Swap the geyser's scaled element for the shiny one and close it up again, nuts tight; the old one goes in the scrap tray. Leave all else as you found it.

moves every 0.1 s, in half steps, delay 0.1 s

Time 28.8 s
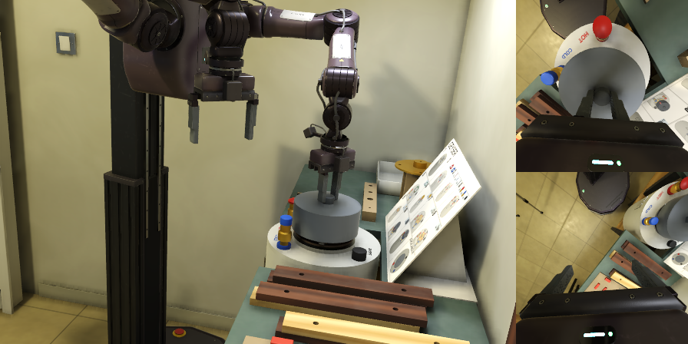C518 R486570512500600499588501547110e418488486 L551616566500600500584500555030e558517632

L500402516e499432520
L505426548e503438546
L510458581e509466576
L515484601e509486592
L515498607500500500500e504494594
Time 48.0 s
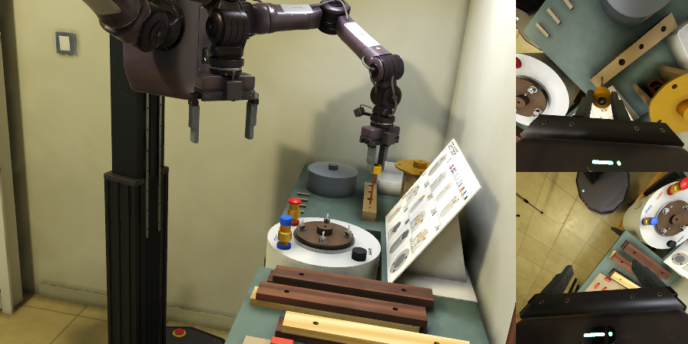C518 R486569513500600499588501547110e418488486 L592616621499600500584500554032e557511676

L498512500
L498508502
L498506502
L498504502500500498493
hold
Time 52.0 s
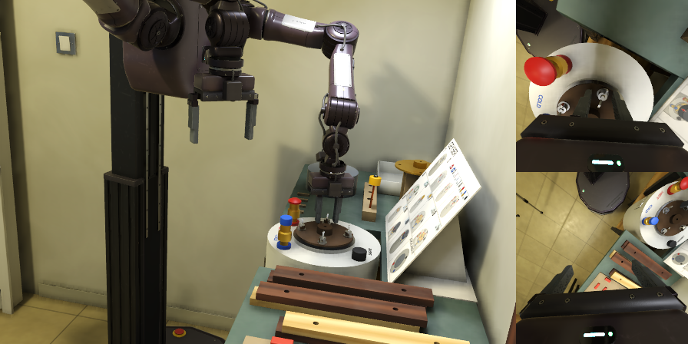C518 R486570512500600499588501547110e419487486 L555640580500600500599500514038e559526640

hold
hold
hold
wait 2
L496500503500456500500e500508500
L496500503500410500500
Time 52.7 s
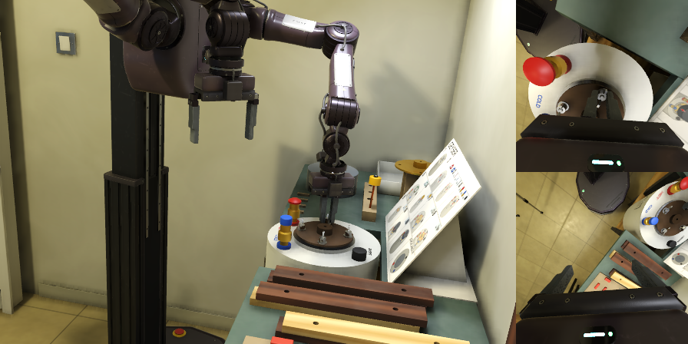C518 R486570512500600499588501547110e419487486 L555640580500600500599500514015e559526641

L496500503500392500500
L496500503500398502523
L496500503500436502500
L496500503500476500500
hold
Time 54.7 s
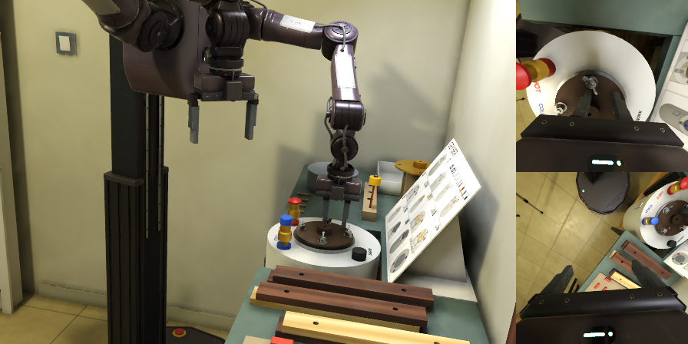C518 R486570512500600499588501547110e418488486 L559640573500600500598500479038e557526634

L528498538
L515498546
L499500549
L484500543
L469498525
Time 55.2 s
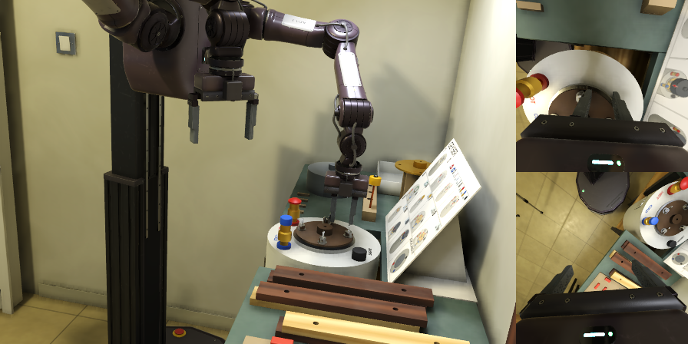C518 R486570512500600499588501547110e418488486 L564640582500600500598500479037e559525641

L460498506
L460498486e497502476
L467498468
L484498458
L499498454
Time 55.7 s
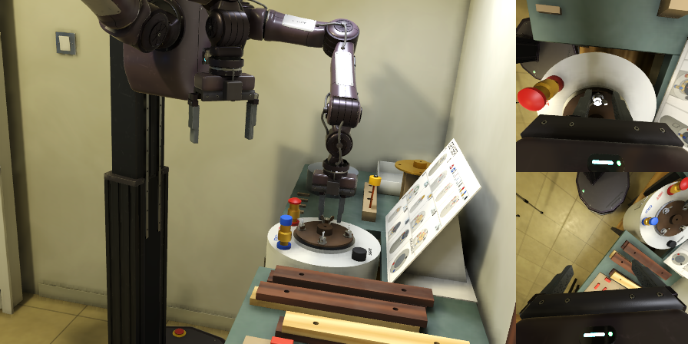C518 R486570513500600499588501547110e418488486 L556639581500600501598500479037e559525641

L517498465
L529498480
L536498499
L537498519
L528498536
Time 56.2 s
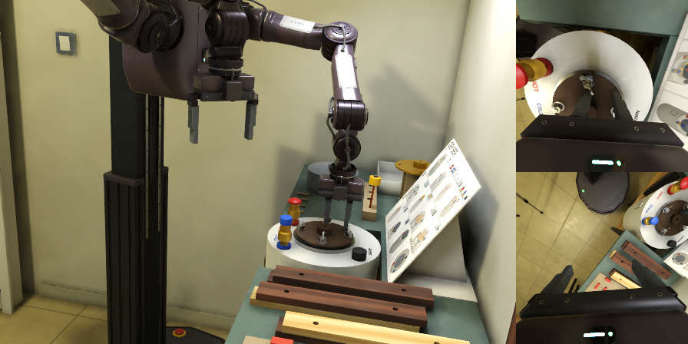C518 R486570512500600499588501547110e418488486 L561639574500600500598500479038e558526634

L515498546
L497498549e508490529
L482498545
L470498527
L463498507
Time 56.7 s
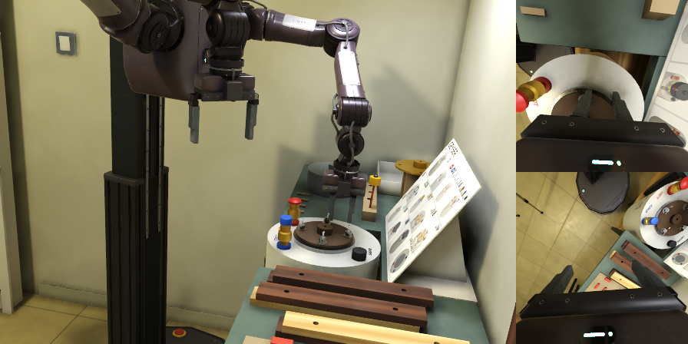C518 R486570512500600499588501547110e418488486 L563639583500600500598500479037e560524643

L460500486
L467500468
L484498458
L497498454
L515498463
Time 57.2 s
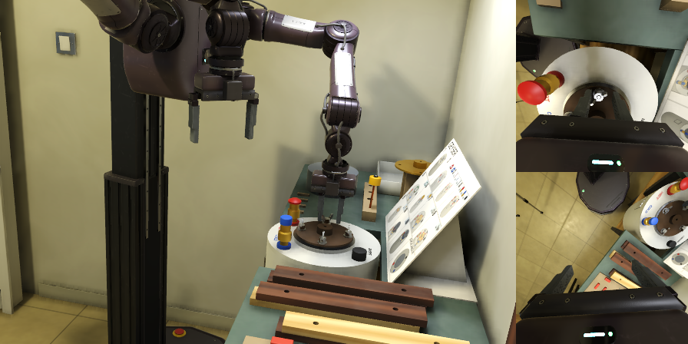C518 R486569513500600499588501547110e418488486 L556639579500600500598500479038e559526639

L529498480
L536498501e497494496
L537498519e503494506
L528498536e507494521
L513500549e509494535
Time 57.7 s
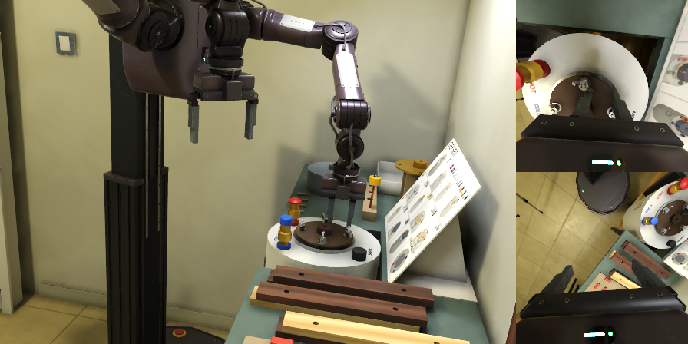C518 R486570512500600499588501547110e419488486 L563639575500600500598500479038e558526635

L499498549
L482498543
L467498525
L460500506
L462500485
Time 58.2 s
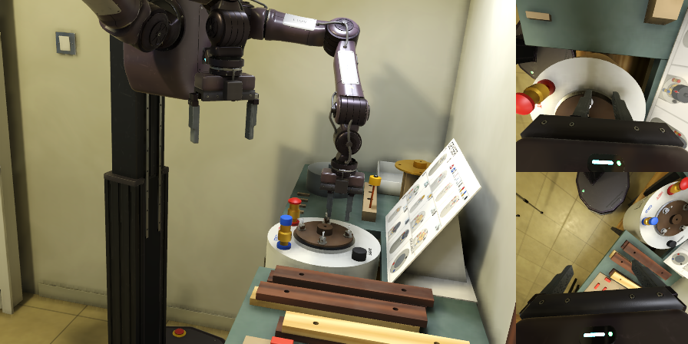C518 R486569513500600499588501547110e418488486 L562639584500600500598500479037e560524644

L469498468
L484498458
L498498456
L517498465
L529498480e493498479
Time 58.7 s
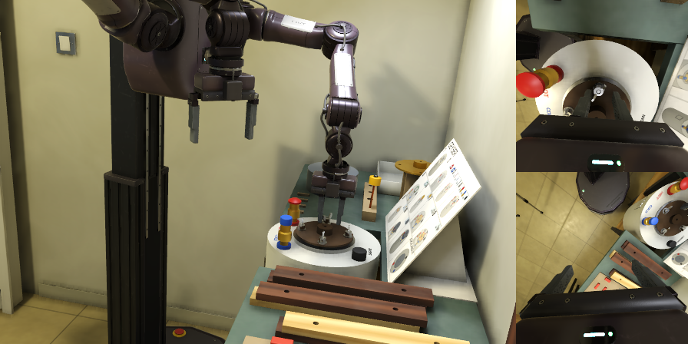C518 R486570512500600499588501547110e418488486 L556639576500600500598500479038e558526637

L536498501e499496490
L537498519e503494510
L528498536e508494525
L515498548
L499498551
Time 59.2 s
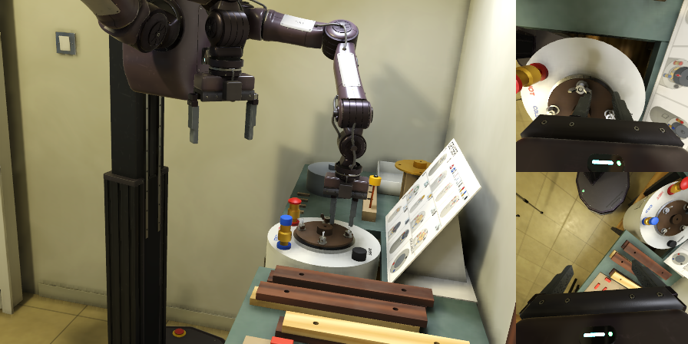C518 R486570512500600499588501547110e418488486 L564639576500600500598500479038e558525637

L482500543
L467500525
L460498506
L462498485
L468498472
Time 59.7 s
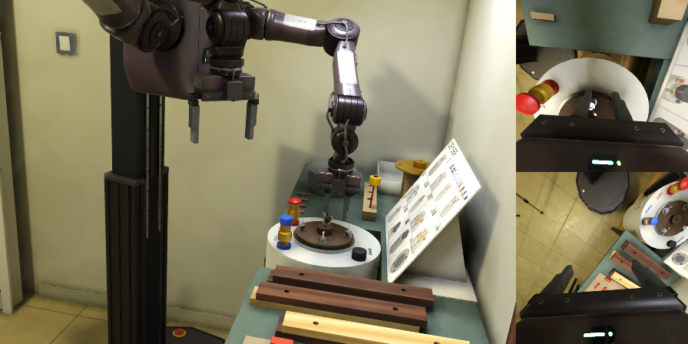C518 R486570513500600499588501547110e418488486 L560639584500600500598500479037e560524644

L477500479
L485500492
hold
L499498504
L501498504500500500462
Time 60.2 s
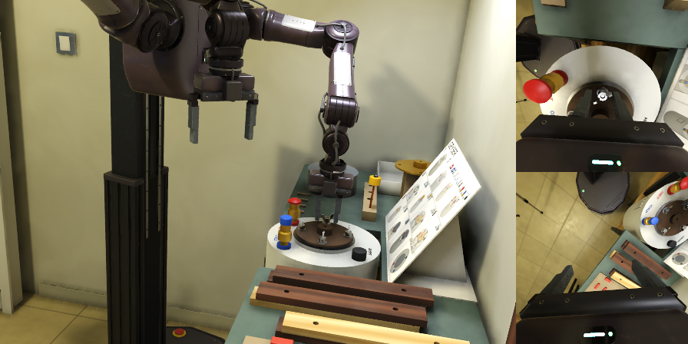C518 R486570512500600499588501547110e418488486 L554639580500600500598500479038e559526640

hold
hold
hold
hold
hold
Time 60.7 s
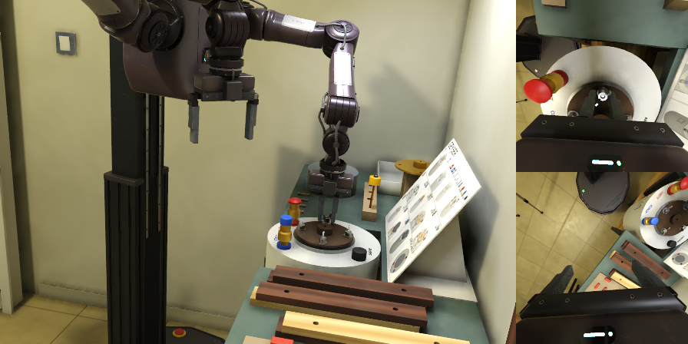C518 R486570512500600499588501547110e418488486 L555639580500600501598500479017e559526640

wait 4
L499498504
hold
hold
L499498504498458500500e501506506
L499498504498414500500
L497498505500400500500
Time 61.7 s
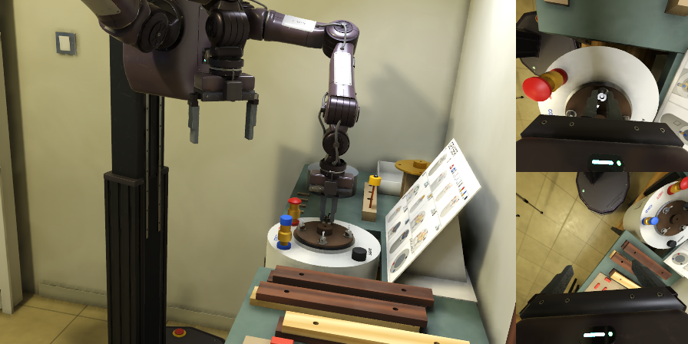C518 R486570512500600499588501547110e418488486 L555639580500600500600500492015e559526641

L497498505500398500500
L499500504500398500500e496528513
L499500504500406502500
L497494505500442502500
L497490505500480500500
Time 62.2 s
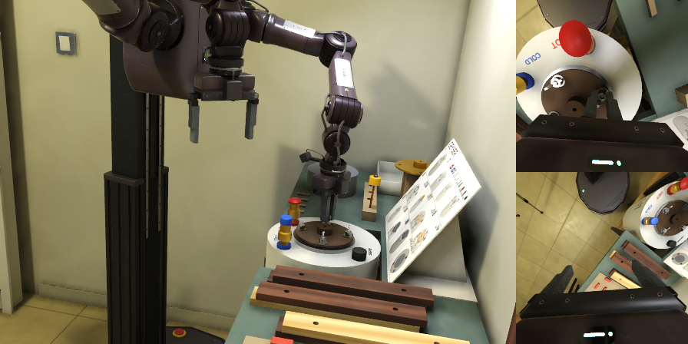C518 R486569512500600499588501547110e418488486 L555639580500600500565500576015e558534645

L497492505
hold
hold
L496488503
L496476503500504500500
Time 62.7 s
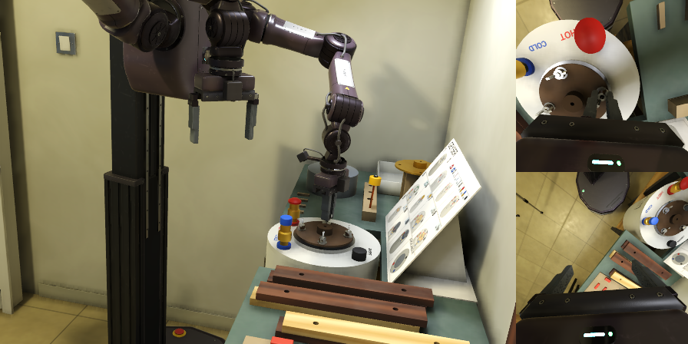C518 R486570512500600499588501547110e418488486 L555637580500600500557500582015e559534646

L497470505500512500500
L501470506500522500500e505476503
L504478516500530500500e505476507
L508486527500534500500e505480520
L507492535500534502500e504486528
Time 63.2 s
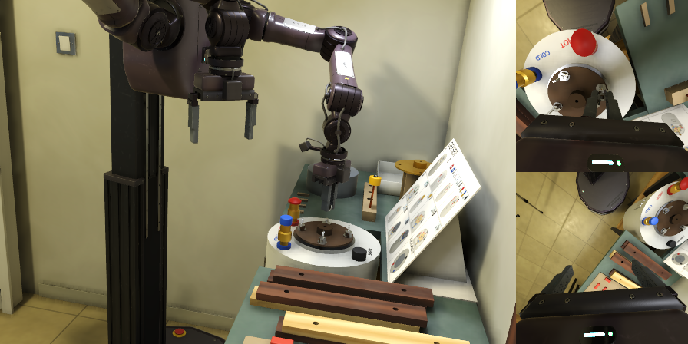C518 R486570512500600499588501547110e418488486 L555631582500600500569500572015e560529648

L508496541500534500500e504482528
L508500543500536500500e503486532
L510500543500536500500e501492532
L508502541500534500500e500490528
L508506539500534500500
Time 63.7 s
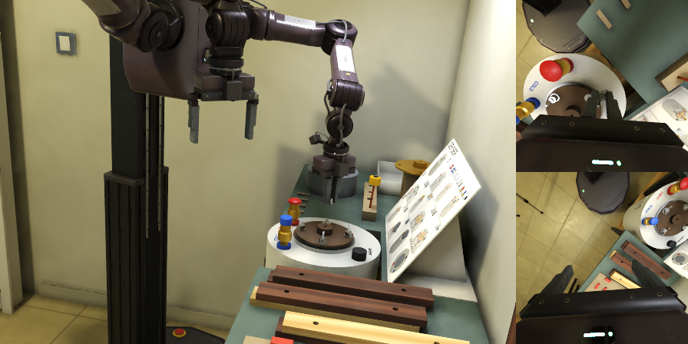C518 R486569512500600499588501547110e418488486 L557630592500600500589500545015e560525657

L510510539500534500500
L510512539500534500500
L507516537500534500500
L507520535500534500500
L507522533500534500500
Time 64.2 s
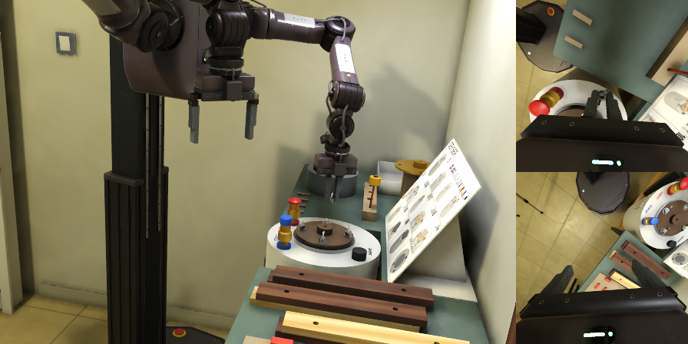C518 R486570512500600499588501547110e418488486 L560633603500600500599500513015e560524665

L509524533500534498500
L507526531500534498500
L506530527498530500500
L505544520498518500500e496530501
L501554510500506500500e497536492
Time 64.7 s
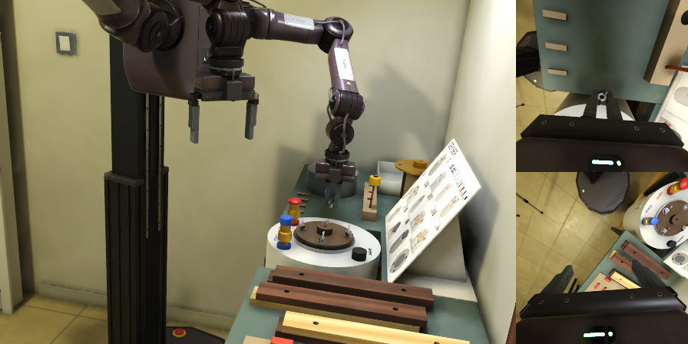C518 R486569513500600499588501547110e418488486 L562641611500600500598500482015e559525669

L499540504e498528486
L500520500
L498510500
L496506501
hold
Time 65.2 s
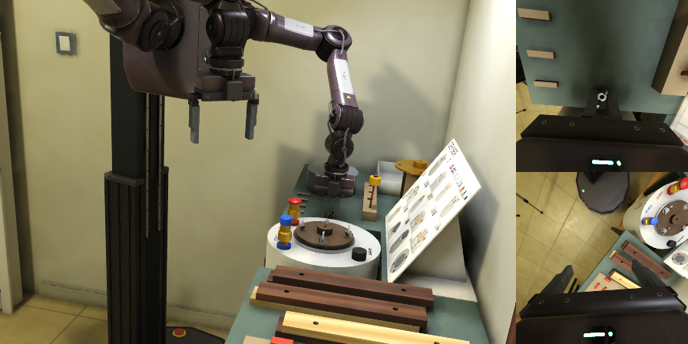C518 R486570512500600499588501547110e418488486 L563650612500600500598500479015e558531668

hold
hold
L498500502500500500523
hold
hold
hold
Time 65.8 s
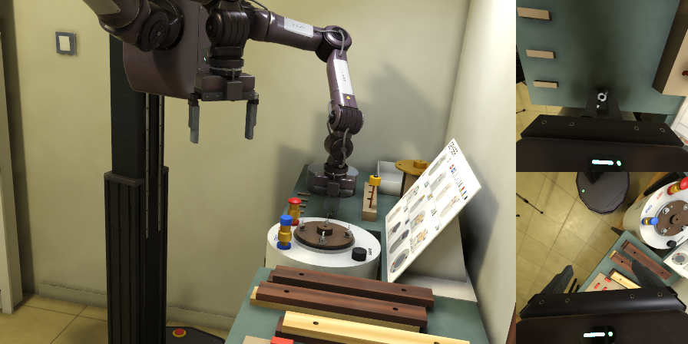C518 R486570512500600499588501547110e419488486 L562651612500600500598500479020e558531668

hold
hold
L498494500
L498484500
L500476502
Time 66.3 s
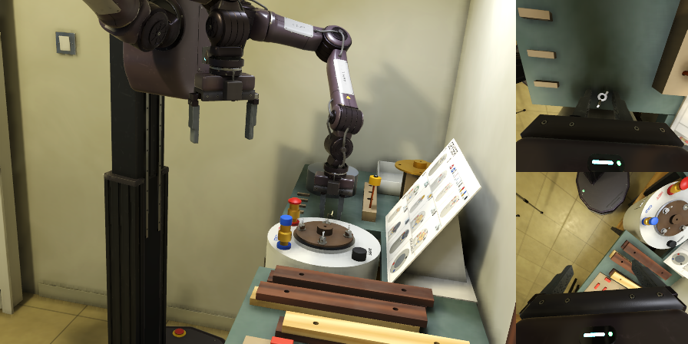C518 R486570513500600499588501547110e418488486 L562650612500600500598500479038e558531668

L500470502
L498458498500498500500
L493442491500492500500
L485436468500488500500
L475442439500486500500e510482458
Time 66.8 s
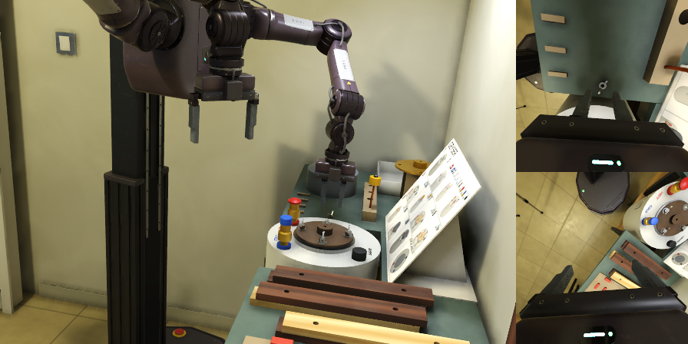C518 R486569513500600499588501547110e418488486 L562638610500600500599500483038e558526671

L470456415500486500500e512490428
L472474403500486500500e508504414
L473490401500486500500e502510405
L475498400500486500500
L477498400500486500500
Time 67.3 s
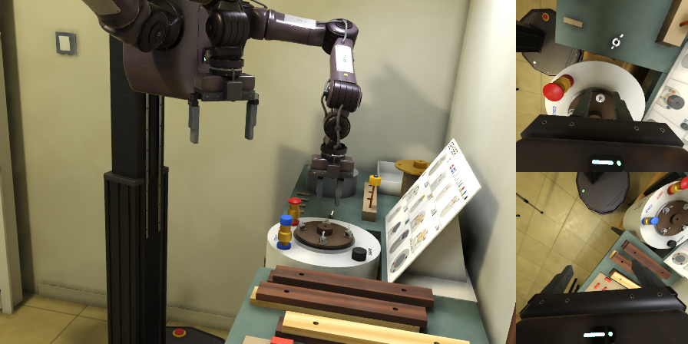C518 R486570512500600499588501547110e419488486 L555630585500600500600500496038e560525653

L477498400500484500500
L477498400500484500500
L477498400498486500500
L482508418498488500500
L488524447500492500500e467514438
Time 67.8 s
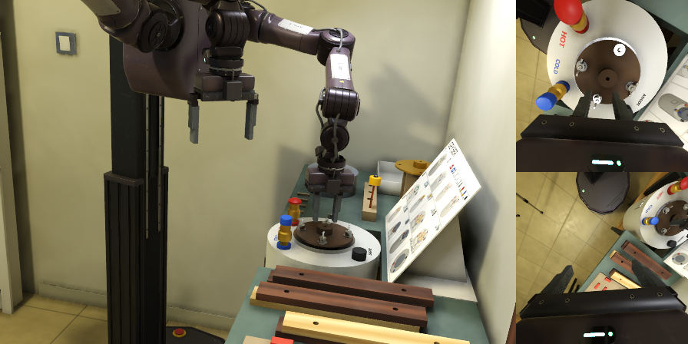C518 R486570512500600499588501547110e418488486 L549630557500600500599500511038e554530626

L494536475
L499532492
L501524504
L501518504
L498512502
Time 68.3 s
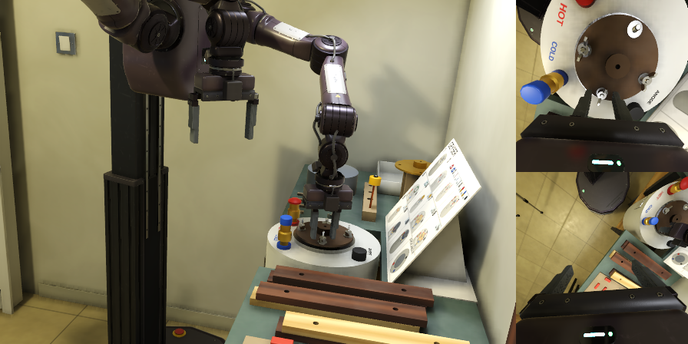C518 R486569512500600499588501547110e418488487 L548638551500600501599500513038e549535617

hold
hold
L501498504500500500462
hold
hold
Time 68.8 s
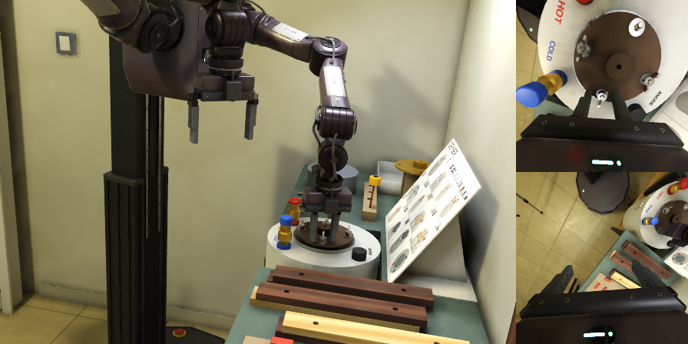C518 R486570512500600499588501547110e418488486 L548640551500600501599500513038e548536617

hold
hold
hold
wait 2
L498498502498454498500
L498498502500408498500
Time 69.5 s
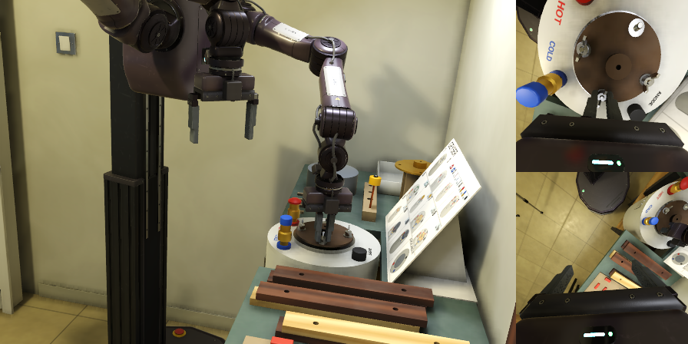C518 R486570512500600499588501547110e418488486 L548640551500600501599500513015e548536617

L498498502500392500500
L498498502498400500523e495522505
L498500502498438500500
hold
L500500502500496500500
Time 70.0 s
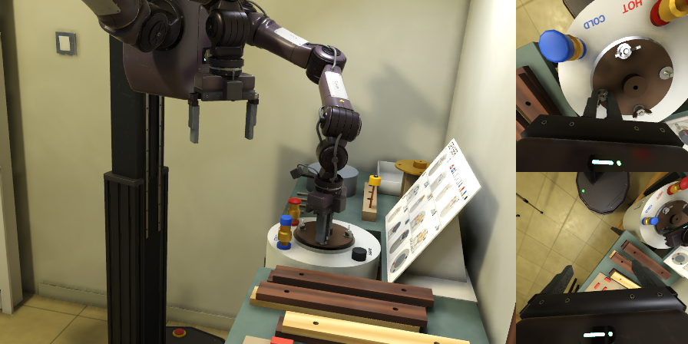C518 R486569512500600499588501547110e418488486 L548640551500600500559500581015e548542619

hold
L499498504
L499498504498508500500
L498498502500544500500
L498498502500582500500
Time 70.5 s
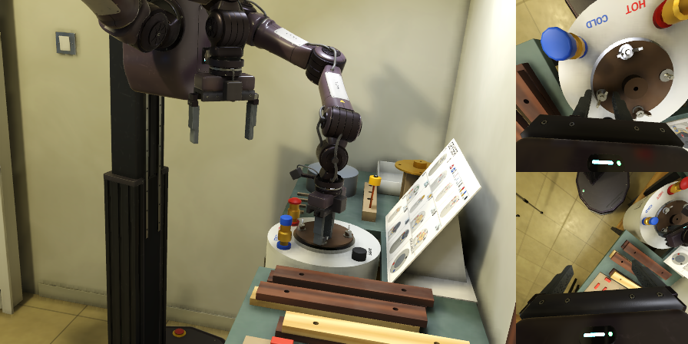C518 R486570512500600499588501547110e419488486 L548640551500600500559500581038e548542619

L498498502500598500500
L499498504500602500500e500472484
L498498502500602500500
L500498498500594500500
L506498483500558500500
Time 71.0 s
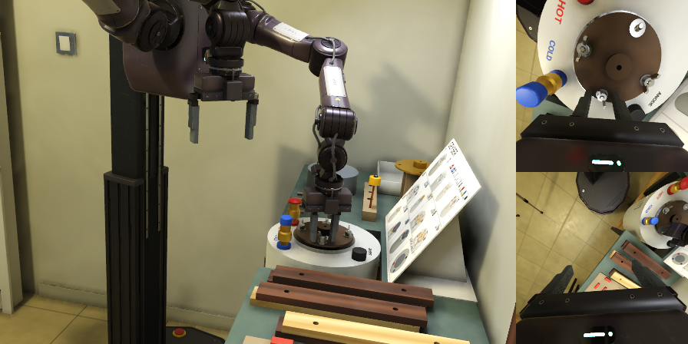C518 R486570512500600499588501547110e419488486 L548640551500600500600500505038e548535616

L514498468
L524496468500502500500
L530498482
L533498501
L531498522
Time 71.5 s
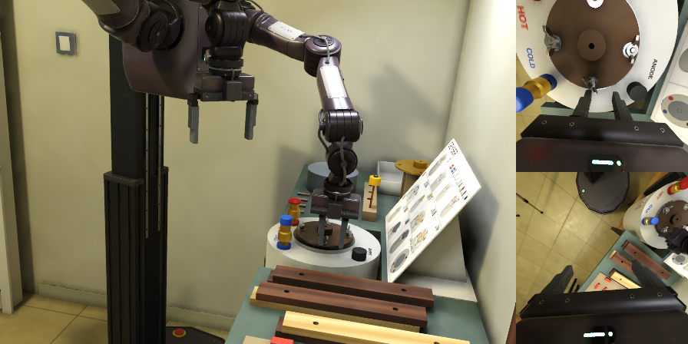C518 R486570512500600499588501547110e419488486 L553640544500600501598500479038e543534609

L528496538
L517496548e529488534
L501498550e528486536
L482498543
L469498525
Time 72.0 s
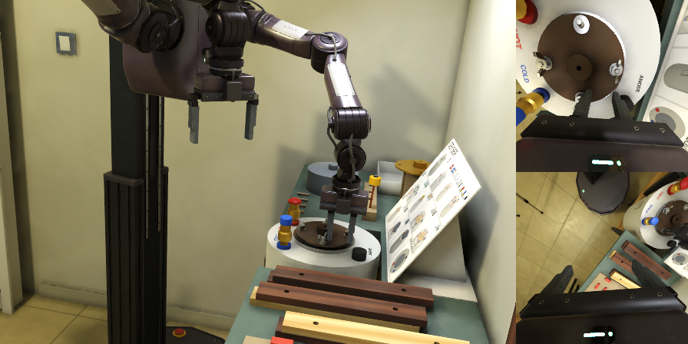C518 R486570512500600499588501547110e419488486 L558640553500600500598500479038e549532617

L460498506
L460500486
L467498468
L484498460
L498498456
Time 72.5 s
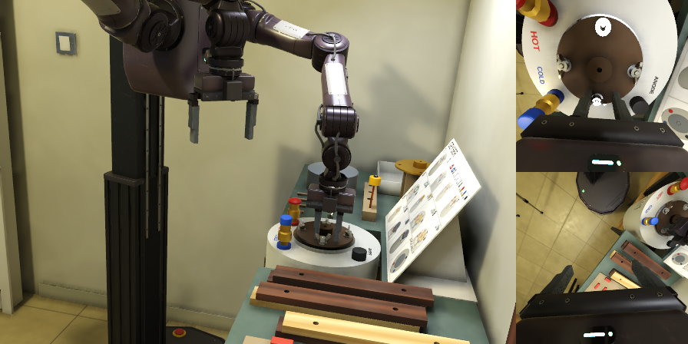C518 R486570513500600499588501547110e418488486 L550640552500600501598500479037e549533616

L515498465498500500500
L529498480
L536498501
L537498519
L530496538
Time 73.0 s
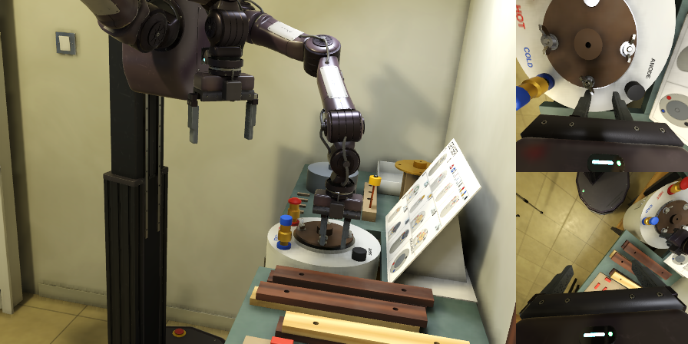C518 R486570512500600499588501547110e419488486 L554639544499600500598501479038e544534609

L517496548
L499498549
L480498541e518490530
L467498525
L463498507
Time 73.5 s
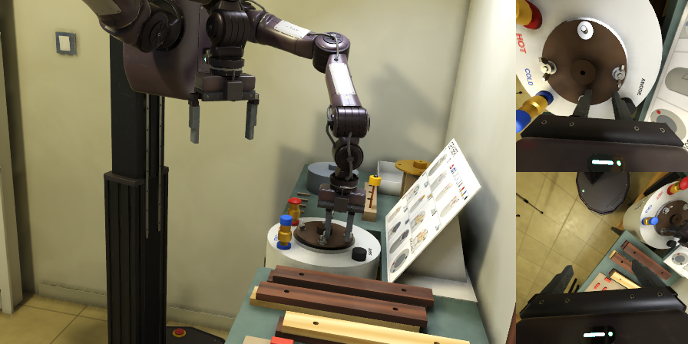C518 R486569513500600499588501547110e419488486 L557639554500600499598500479037e551532619

L462500485
L469498470
L484498460
L498498456
L515498465
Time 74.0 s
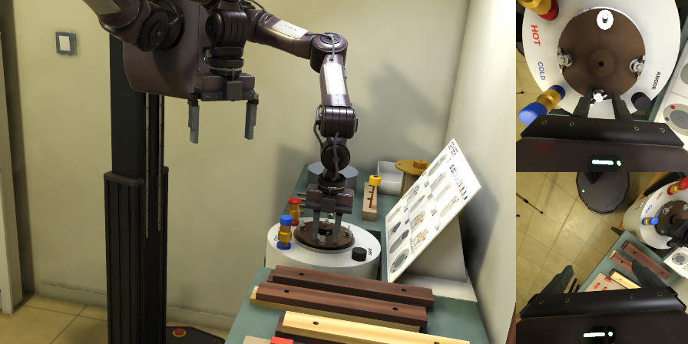C518 R486570513500600499588501547110e419488486 L550639550500600500598500479038e547533614

L530498482
L536498501
L537496519
L531496536
L517498546
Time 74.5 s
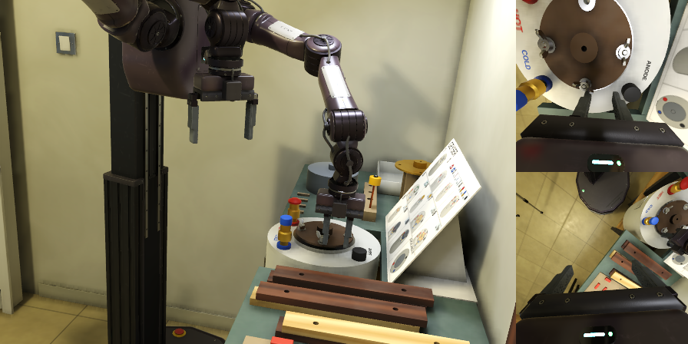C518 R486570512500600499588501547110e419487486 L556639546500600500598500479038e545534610

L499498551
L482498543
L467498525e510494513
L460498506
L462498487
